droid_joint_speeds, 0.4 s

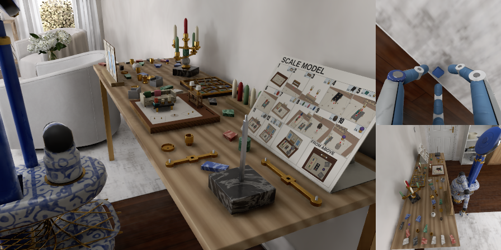R joints -91 101 -6 55 15 24 63, 81 486 66, 0 0 -100, 96 27 0, 46, tips 0 -31 147, 27 15 147, -27 16 147. Torso joints 140. Base. Camera 21 -1189 1231, 42 81 -40, 89 -46 0

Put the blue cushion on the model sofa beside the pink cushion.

[-0.01, 0.02, -0.07, -0.01, 0.17, 0.01, 0.35, 0.67, 0.000, 0.000, 0.000, 0.000, 0.000, 0.000, 0.000, 0.000, 0.000, 0.000, 0.000, 0.000, 0.000]
